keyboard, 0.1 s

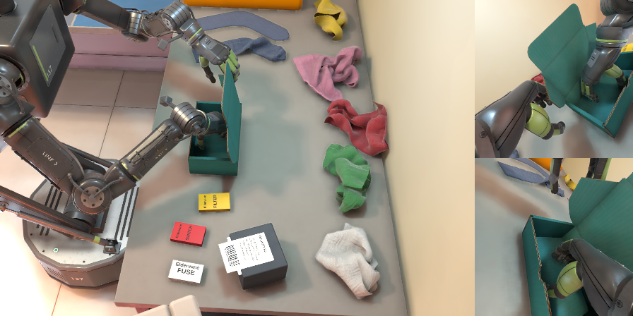R -70 1076 893, -3 100 3, 67 0 74, 59, tips 15 9 124, 21 85 125, 4 82 124, -13 85 122, -28 87 110. L -43 967 1026, 25 96 -15, -81 29 52, 46, tips 15 -16 124, 20 -78 126, 5 -77 125, -13 -78 121, -27 -80 110. Base. Camera 1853, 0 79 61, 100 0 0

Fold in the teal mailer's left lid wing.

R> z4 thumb 0 2 -1 middle 1 1 0 L> a2 f1 s9 k2 l3 x1
